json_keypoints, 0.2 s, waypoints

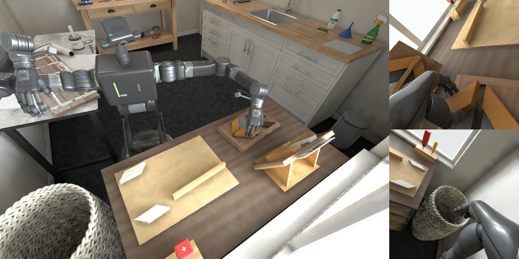R 327 -301 315, 0 0 -100, 100 0 0, 96, tips 15 -12 123, 21 106 124, 4 106 125, -13 107 122, -28 104 102. L 459 581 65, 0 0 -100, -92 39 0, 33, tips 15 -22 124, 23 -70 126, 6 -70 125, -10 -43 56, -22 -42 51. Base. Camera 1029 107 794, -65 20 -73, 26 96 3
{"right": {"points": [327.2, -300.5, 434.8, 268.9, -300.7, 314.9, 384.9, -300.7, 314.6], "thumb": [15.0, -12.0, 123.1], "index": [21.1, 105.7, 124.2], "middle": [3.9, 106.3, 125.3], "ring": [-12.5, 106.7, 121.6], "little": [-28.1, 104.4, 102.2]}, "left": {"points": [458.9, 580.9, 185.1, 434.2, 590.9, 65.1, 483.2, 570.2, 65.0], "thumb": [14.6, -22.1, 124.0], "index": [23.2, -70.1, 125.5], "middle": [6.4, -70.4, 125.4], "ring": [-9.9, -42.8, 55.9], "little": [-21.7, -41.6, 50.6]}, "base": [0.0, 0.0, 0.000]}

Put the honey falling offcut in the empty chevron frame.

{"right": {"points": [327.2, -300.3, 434.8, 268.8, -300.5, 315.0, 384.8, -300.6, 314.6]}, "left": {"points": [458.8, 581.4, 184.2, 441.2, 587.8, 64.1, 476.7, 572.8, 64.3], "thumb": [16.0, -38.9, 119.5], "index": [22.4, -61.0, 123.2], "middle": [6.1, -62.8, 123.2], "ring": [-10.1, -43.0, 55.8], "little": [-20.9, -40.8, 51.1]}, "base": [-0.1, 0.1, 0.000]}
